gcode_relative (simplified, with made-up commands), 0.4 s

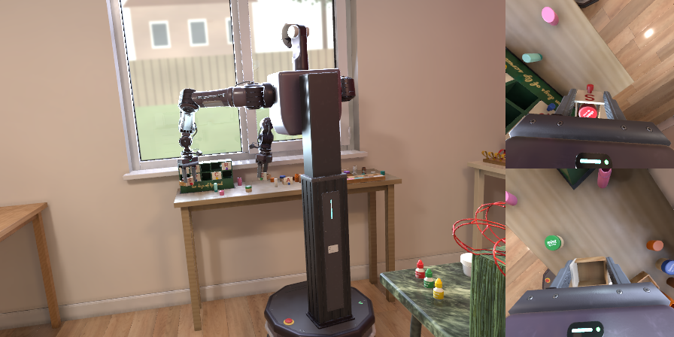R 441 93 81, 14 14 -98, 70 -71 0, 61. L 490 489 97, 0 0 -100, -55 84 0, 51. Base. Camera -1496 730 481, 94 -28 -17, -30 -95 -7

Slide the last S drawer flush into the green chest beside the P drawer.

T1 G91 G1 X0.4 Y0.7 Z-39.6 A0.0 B0.0 C0.0 S53.3
T2 G91 G1 X6.4 Y17.6 Z0.3 A-0.2 B-0.1 C-29.7 S43.3
